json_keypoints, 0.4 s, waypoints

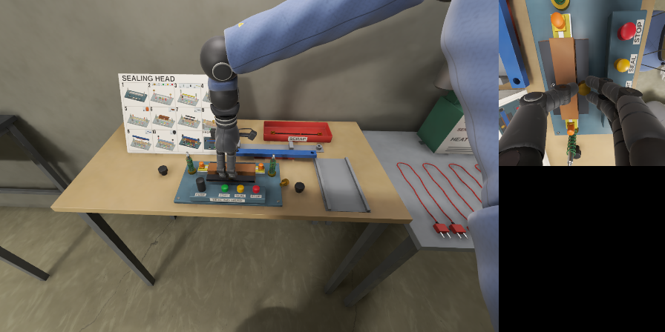R 662 18 63, 0 0 -100, -98 21 0, 12, tips 0 -17 176, 15 15 178, -15 19 179. Base. Head -4 43. Camera 139 -11 571, 72 -5 -69, -7 -100 0
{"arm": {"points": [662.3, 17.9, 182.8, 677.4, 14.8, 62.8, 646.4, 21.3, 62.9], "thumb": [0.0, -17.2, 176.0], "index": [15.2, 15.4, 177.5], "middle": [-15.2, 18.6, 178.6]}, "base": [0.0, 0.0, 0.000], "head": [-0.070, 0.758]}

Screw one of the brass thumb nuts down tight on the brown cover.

{"arm": {"points": [661.6, 19.8, 184.7, 666.8, 11.9, 64.7, 655.3, 28.5, 64.8], "thumb": [0.0, -6.6, 171.5], "index": [15.2, 9.3, 175.5], "middle": [-15.2, 7.6, 174.7]}, "base": [0.1, 0.1, 0.000]}
